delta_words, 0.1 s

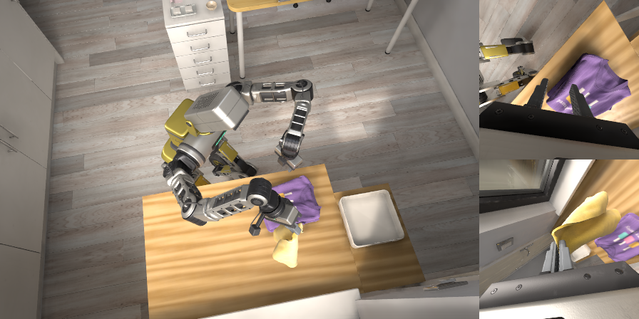R 128 999 205, 53 78 -33, -68 62 39, 4. L 145 1294 541, -1 100 0, 65 0 -76, 43. Base. Camera 1459, -4 91 40, 100 4 0

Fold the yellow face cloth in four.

R left 1 up 12 away 1 cw 1 tipright 2 close 4 L right 0 B500500500
